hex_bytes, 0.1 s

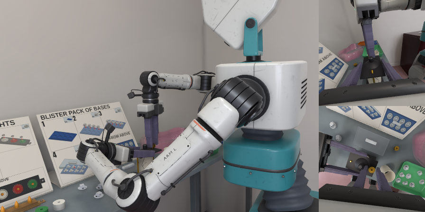R -41 309 1062, 0 100 0, 49 0 87, 33. L -73 332 1025, 65 26 72, 74 0 -67, 72. Base. Camera 439, -1 15 99, 100 4 0

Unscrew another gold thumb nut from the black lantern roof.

8018068007FD800A97BEF80080080080080080084B800800800
